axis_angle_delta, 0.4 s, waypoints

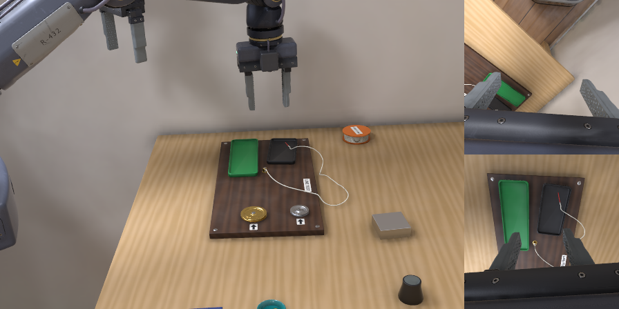R 661 -227 130, 1 0 -100, 87 -50 0, 57. L 438 -82 258, 0 0 -100, 0 100 0, 110. Camera -21 -1119 568, 49 75 -44, 82 -57 -7

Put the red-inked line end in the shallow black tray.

right position: -0.2 0.0 0.1; rotation: -0.77 0.64 0.03 0.2; gripper: 11.0
left position: 0.0 0.0 0.0; rotation: -0.52 -0.85 -0.01 0.1
